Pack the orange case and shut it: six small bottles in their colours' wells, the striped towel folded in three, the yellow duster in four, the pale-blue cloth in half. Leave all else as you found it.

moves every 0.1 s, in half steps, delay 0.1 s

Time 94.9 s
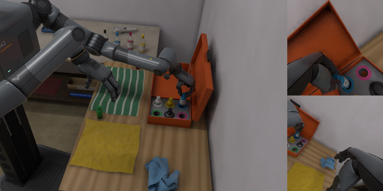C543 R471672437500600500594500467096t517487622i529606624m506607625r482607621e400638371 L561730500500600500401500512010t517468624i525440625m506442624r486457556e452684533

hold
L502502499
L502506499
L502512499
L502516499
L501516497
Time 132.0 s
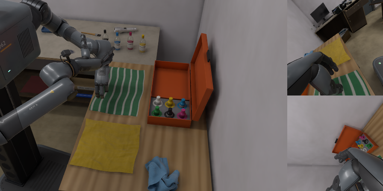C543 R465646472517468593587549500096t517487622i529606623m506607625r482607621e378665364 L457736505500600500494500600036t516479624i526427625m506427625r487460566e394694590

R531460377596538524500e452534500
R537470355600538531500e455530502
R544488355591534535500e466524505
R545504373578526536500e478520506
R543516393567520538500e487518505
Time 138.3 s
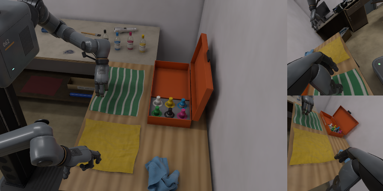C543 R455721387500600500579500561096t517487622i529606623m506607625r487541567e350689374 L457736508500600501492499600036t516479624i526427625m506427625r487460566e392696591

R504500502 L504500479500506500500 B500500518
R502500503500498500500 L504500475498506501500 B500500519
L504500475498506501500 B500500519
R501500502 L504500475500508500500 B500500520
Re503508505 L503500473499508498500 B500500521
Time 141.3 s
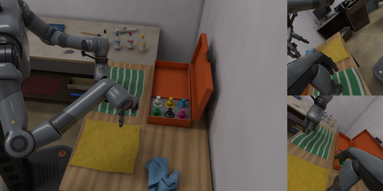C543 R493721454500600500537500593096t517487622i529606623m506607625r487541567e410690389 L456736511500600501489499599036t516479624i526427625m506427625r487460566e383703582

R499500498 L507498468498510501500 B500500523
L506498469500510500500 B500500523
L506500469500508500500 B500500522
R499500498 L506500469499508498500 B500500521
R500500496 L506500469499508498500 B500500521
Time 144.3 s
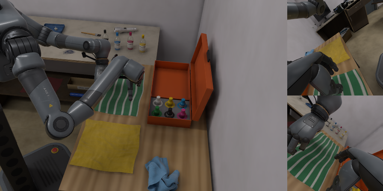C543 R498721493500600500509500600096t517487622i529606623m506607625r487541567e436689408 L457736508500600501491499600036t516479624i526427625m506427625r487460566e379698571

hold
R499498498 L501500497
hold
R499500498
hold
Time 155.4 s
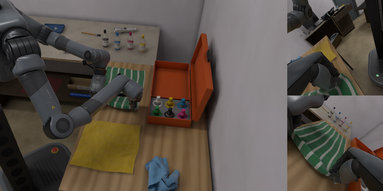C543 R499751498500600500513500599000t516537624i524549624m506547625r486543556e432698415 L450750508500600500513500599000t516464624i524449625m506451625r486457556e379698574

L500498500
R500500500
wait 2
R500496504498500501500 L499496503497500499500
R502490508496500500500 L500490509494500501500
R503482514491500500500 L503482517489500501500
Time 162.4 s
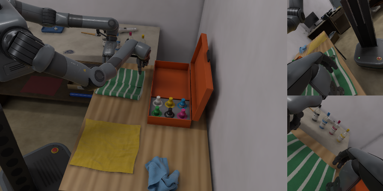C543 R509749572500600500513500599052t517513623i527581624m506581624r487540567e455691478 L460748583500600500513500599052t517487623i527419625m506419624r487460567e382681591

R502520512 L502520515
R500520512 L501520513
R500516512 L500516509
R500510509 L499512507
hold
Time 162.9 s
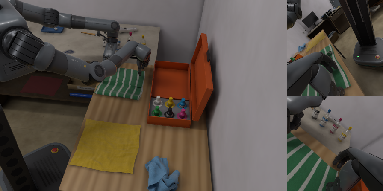C543 R510754576500600500513500599052t517513623i527581624m506581624r487540567e454689484 L460753587500600500513500599052t517487623i527419625m506419624r487460567e386680588

hold
hold
R500500500
hold
R500498500 L500498500
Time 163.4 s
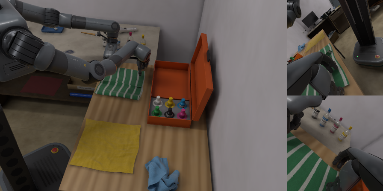C543 R510755576500600500513500599052t517513623i527581624m506581624r487540567e454689485 L460754587500600500513500599052t517487623i527419625m506419624r487460567e387680587

R500490491 L500490491
R498480480 L500478479
R497468467 L499466466
R496462456 L497460454
R492472442 L495470438
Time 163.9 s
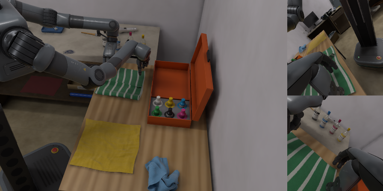C543 R509749571500600500513500599052t517513623i527581624m506581624r487540567e455691479 L460749582500600500513500599052t517487623i527419625m506419624r487460567e383682590

R491486432 L493484428
R490496425 L492494424
R492500424 L492498424
R492500424 L492502422e493516492
R491502427 L492504424
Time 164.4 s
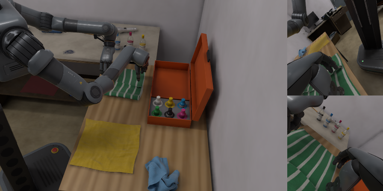C543 R507747552500600500513500599052t517513623i527581624m506581624r487540567e453697459 L458745562500600500513500599052t517487623i527419625m506419624r487460567e377687590

R492512442 L492512442
R495522464 L495522464
R497530483 L499530482
R500532496500500500500 L500532496
R500530504 L500530504
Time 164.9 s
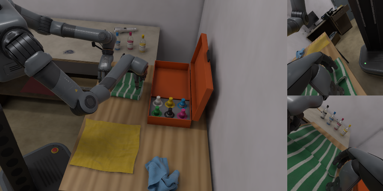C543 R505751541500600500513500599052t517513623i527581624m506581624r487540567e450700448 L457751551500600500513500599052t517487623i527419625m506419624r487460567e377691587

R500524512 L500524512
R501514518 L500514516
R503504521 L502506520
R504500523 L503500521
R501500522 L504500523
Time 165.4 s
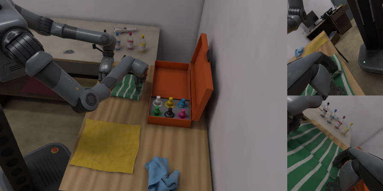C543 R506756545500600500513500599052t517513623i527581624m506581624r487540567e450700451 L457755554500600500513500599052t517487623i527419625m506419624r487460567e377691586

R501500522 L503500521
R503500521 L502500520
R503500521 L501500522
R504498523 L503500521
R504500523 L503500521
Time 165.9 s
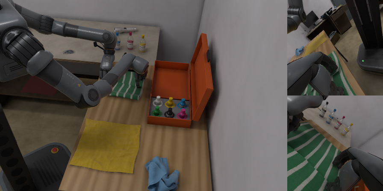C543 R507756551500600500513500599052t517513623i527581624m506581624r487540567e451699457 L458755560500600500513500599052t517487623i527419625m506419624r487460567e378690586

R501500522 L503498521
R501500522 L503498521
R503500521 L501500522
R504498528 L501500527
R503498533 L502498536
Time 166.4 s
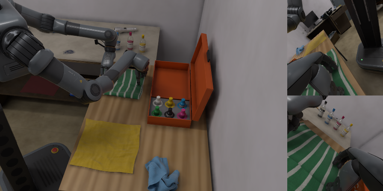C543 R507756557500600500513500599052t517513623i527581624m506581624r487540567e452698463 L458755566500600500513500599052t517487623i527419625m506419624r487460567e379688587

R504496539 L503498542
R504496539 L502498545
R504496539 L501498543
R504496539 L503496542
R504496539 L504496544
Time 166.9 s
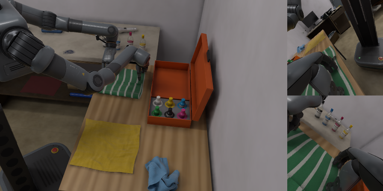C543 R509755568500600500513500599052t517513623i527581624m506581624r487540567e453695473 L459755578500600500513500599052t517487623i527419625m506419624r487460567e382685588

R504496539 L503498542
R504498532 L502498536
R501498522 L500498525
R499498510 L500498512
R499498503
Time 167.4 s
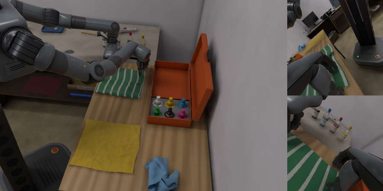C543 R509755576500600500513500599052t517513623i527581624m506581624r487540567e454690484 L460754587500600500513500599052t517487623i527419625m506419624r487460567e386680588

hold
L500500500
hold
R500502500 L501502502
R501504502 L502504503
R501506502 L502506503
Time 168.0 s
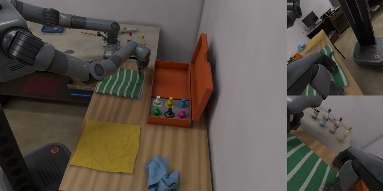C543 R510755576500600500513500599052t517513623i527581624m506581624r487540567e454689484 L460754587500600500513500599052t517487623i527419625m506419624r487460567e387680587

R501510502 L502508503
R499510503 L503508505
R500508504 L503508505
R499508503 L502506503
L501504502
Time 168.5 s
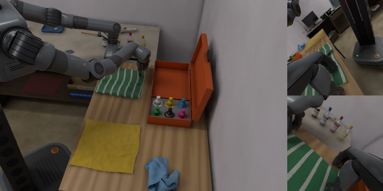C543 R510757577500600500513500599052t517513623i527581624m506581624r487540567e453688487 L461756589500600500513500599052t517487623i527419625m506419624r487460567e390678584

R500504500
Li500501500
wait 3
R500504500
hold
Li500501500
hold
Rt500500501
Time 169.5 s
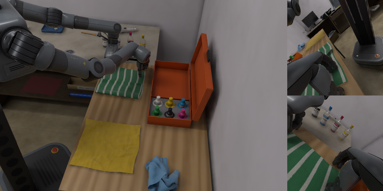C543 R510758577500600500513500599052t517512623i527581624m506581624r487540567e453688487 L461756589500600500513500599052t517488623i527419625m506419624r487460567e391677584

Rt500504500i500497500m500497500 Lt500497500i500503500m500503500
R501506497t500506500i500495500m500495500 L499504498t500495500i500505500m500505500
R502506495t500505500m500495500 L500504496
R501506493t500505500i500495500m500495500 L500504496t500495500i500505500m500505500
R501506493t500504500i500495500m500495500 L500504496t500496500i500505500m500505500
R500506491t500504500m500495500 L500504496t500496500i500505500m500505500
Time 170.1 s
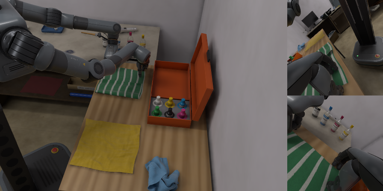C543 R510758576500600500513500599042t517517624i526575624m506575624r487540567e453689487 L461756588500600500513500599042t517482624i526423625m506425624r487460567e391678584

R500506491t500504500i500496500m500495500 L500504496t500496500i500505500m500505500
R501506493t500504500i500496500m500495500 L501504493t500496500i500505500m500505500
R501506493t500504500i500496500m500495500 L499504494t500496500i500505500m500505500
R500506491t500504500i500496500m500495500 L499504494t500496500i500505500m500505500
R500506491t500504500i500496500m500495500 L499504494t500496500i500505500m500505500
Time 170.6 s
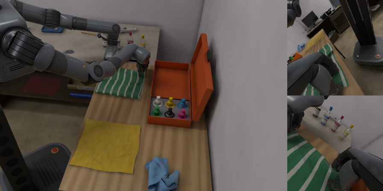C543 R509758574500600500513500599028t517523623i525569624m506567624r487540567e453690484 L460756586500600500513500599029t517477624i526430625m506433624r487460567e389680585

R500506491t500503500i500496500m500495500 L499504494t500495500i500505500m500505500
R499506494t500503500i500496500m500495500 L499504494t500495500i500505500m500505500
R501506493t500502500i500496500m500495500 L499504494t500495500i500505500m500505500
R500504491t500502501i500496500m500495500 L499504494t500495500i500505500m500505500
R500504491t499502501i500495500m500495500 L499504494t501494500i500505500m500505500
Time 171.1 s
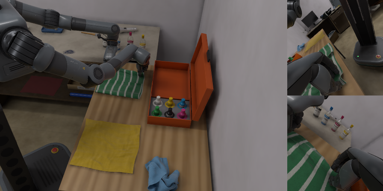C543 R509758572500600500513500599015t517530623i525563625m506559625r487540567e453691482 L460756584500600500513500599017t516472624i525437625m506441625r487460567e387681586

R501504493t499502501i500495500m500495500 L499506494t501494500i499506500m500505500
R499506494t500503500i500495500m500495500 L500506496t500494500i499505500m500505500
Rt500504500i500495500m500495500 Lt500493500i499506500m500505500
R502506499t500504500i500495500m500495500 Lt500492499i499506500m500505500
Rt500504500i499494500m500495500 L498506501t501491499i499507499m500506500
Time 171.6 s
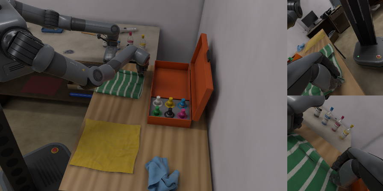C543 R509758571501600500513500599002t517535623i524556625m506552625r487540567e453692480 L460756583500600500513500599004t516466625i524444625m506448625r487460567e386682586

Rt500505500i499494500 Lt501492499i499507498
Rt500501500i499493499 Lt501493499
Rt501510497m500494497r500501499 Lt501493498m500503498
Rt502519494i499491497m500490495r500500497 Lt502486495i499509497m500507496r500499498
Rt502525491i499488495m500488493 Lt503479491i499513495m500510494r500500497
R501506497r500500497 L498504501t503477491i499514495r500500497
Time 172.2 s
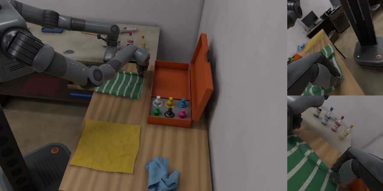C543 R509757571500600500513500599000t517534624i524552625m506549626r487540566e453692480 L460756583501600500513500599000t516462624i524447625m506452625r487460567e386682586

R501502497r500500497 L500502500r500500497
R502498495r500500497 L499496498m500509495r500500497
R501492493r500500497 L498488497r500500497
R501484493r500500497 L497484495r500500497
R500480496 L499482494
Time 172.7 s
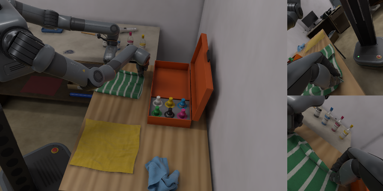C543 R509757571500600500513500599000t517536624i524552625m506549625r487540561e453693478 L460755582500600500513500599000t515461624i524449625m506455623r487460561e385682587

R500480496r500501497 L497482495r500499497
R499482494 L499482494
R499482494 L499482494
R500486496r500501499 L500486496r500499499
R500490496 L501490497
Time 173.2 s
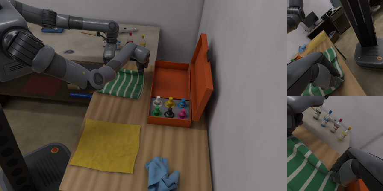C543 R509752569500600500513500599000t517536624i524552625m506549625r487541557e454694475 L460750581500600500513500599000t515461624i524449625m506455623r487459557e382683589

Rr500502499 Lr500499499
L500498500
hold
hold
R498494497503500501500 L499494494503500501500e496496509
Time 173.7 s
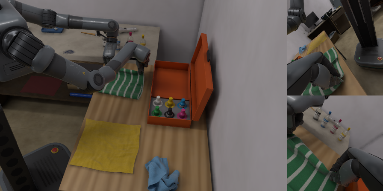C543 R509750569500600500513500599000t517536624i524552625m506549625r486543556e454694474 L460749581500600500513500599000t515461624i524449625m506455623r486458556e382683590

R497486490506500499500 L498488488507500501500
R496480481511500499500 L498480480511500499500
R495476475513500499500 L495476475512500498500
R496476472513500499500 L494476469515500498500
R496480472513500499500 L494480469515500498500
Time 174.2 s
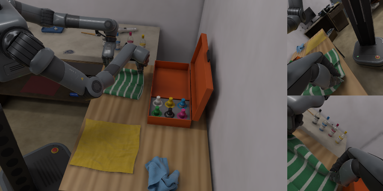C543 R508746565501600508513492599000t517536624i524552625m506549625r486543556e453697467 L459744576501600509513491599000t515461624i524449625m506455623r486458556e379683593

R497482470512500498500 L496484468513500499500
R496484468512500498500 L497486467513500499500
R496488468512500500500 L495488464512502498500
R496492468512500500500 L495490464511500499500
R493494467511500499500 L494494465512500500500
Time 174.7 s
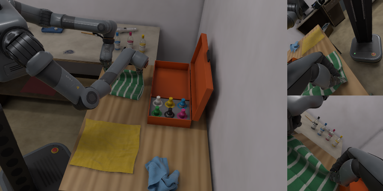C543 R507742558503598519513481597000t517537624i524552625m506549625r486543556e450701455 L458740568503598521513479597000t515461624i524449625m506455623r486458556e376684594

R495496466511500499500 L495496464511500499500
R495498466511500499500 L494498462512500498500
R496502465511500499500 L494502462512500498500
R493504467512500500500 L494504462512500500500
R496506468512500500500 L495506464512500500500
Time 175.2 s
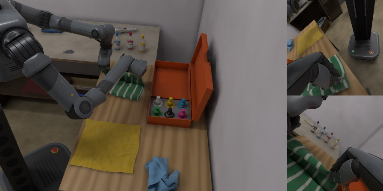C543 R505741548504595530513470595000t517537624i524552625m506549625r486543556e445703445 L456740558504594533512467594000t515461624i524449625m506455623r486458556e377685592

R496510468511500499500 L495510464512502498500
R496512468511500499500 L495512464512502498500
R494516469512500498500 L494514465512500498500
R495518471512500498500 L496518468512500498500
R496520472511500499500 L496522468513500499500
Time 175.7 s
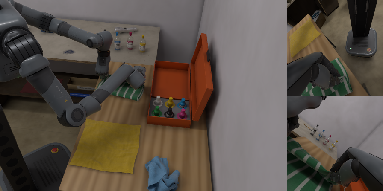C543 R504744540506591540512459591000t517537624i524552625m506549625r486543556e439705436 L455743549506590543512456589000t515461624i524449625m506455623r486458556e379687589

R497522474512500500500 L495522471513500499500
R495526475513500499500 L496524472512500498500
R496526477513500499500 L496526477514500497500
R496522481511500499500 L495522480512500498500
R498516488508500498500 L497516486509500500500
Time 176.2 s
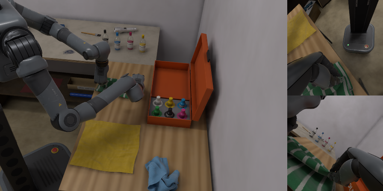C543 R503750534507586550512449585000t517537624i524552625m506549625r486543556e433707432 L454749541507583555511445583000t515461624i524449625m506455623r486458556e382689583

hold
R499502498 L500502500
hold
hold
hold
R500500500496500500500t502520492i499489496m500491494 L499500498496500500500t504479492i499511496m500505497
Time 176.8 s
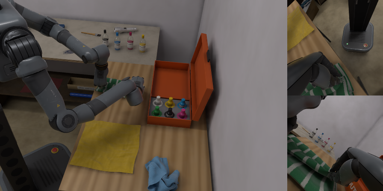C543 R502752532507585553511447584000t517537624i524552625m506549625r486543556e431707432 L454751540507582557511443581000t515461624i524449625m506455623r486458556e383689581

R499500498489500501500t501508496i500501499m500503498r500498503 L499500498489500501500t502493496i500497500m500493500r500501503
R501498497485500502500t500487499i502519501m500519500r500499506 L499498498483500503500t501514500i502481501m500479502r500502508
R500498496481500504500t500476500i503528500m500530500r500499507 L501498497479500503500t502524501i503471500m500467502r500501507
R498498497479500503500t500474501i502525499r500499506 L500498496478500501500t501528500i502475499m500475501r500501506
R498500497479500503500t500485500m500516499r500499505 L498500497478500501500t500517499i501485498m500483499r500500504
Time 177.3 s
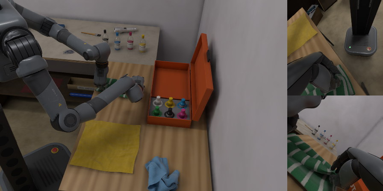C543 R502752531506590543512456589023t517527623i525567626m506565625r487542561e434706430 L454751539506588547512453587020t517471624i525434627m506436625r487459563e381690583

R498500497479500503500r500499503 L499500498477500504500t500507499
R500500496479500503500m500502500 L499500498477500504500m500496500
R500500496479500503500 L501502497478500501500
R499502494479500503500 L501502497478500501500
R497502495480498502500 L499502498477500504500
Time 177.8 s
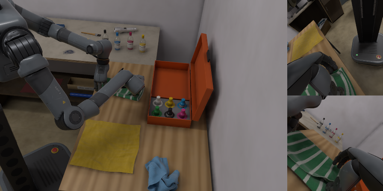C543 R502752530503597524513475596052t517512623i527581624m506581624r487540566e439703431 L454751538504596527513473595052t517488623i527419625m506419625r487459567e378692584

R500502496480500502500 L499504498477500504500
R500504496479500503500 L501504497477500504500
R500504496480500502500 L499504498479498503500
R498504497483500503500 L499502498482498501500
R499502498488500502500 L499502498487500501500
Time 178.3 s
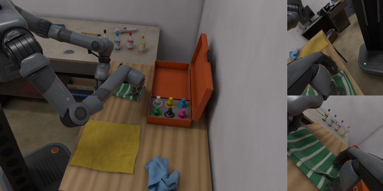C543 R502753528501600507513493599052t517512623i527581624m506581625r487540566e443701433 L453752537501600508513492599052t517488623i527419625m506419625r487459567e376694583

R499500498
hold
hold
hold
R499502498 L499502498
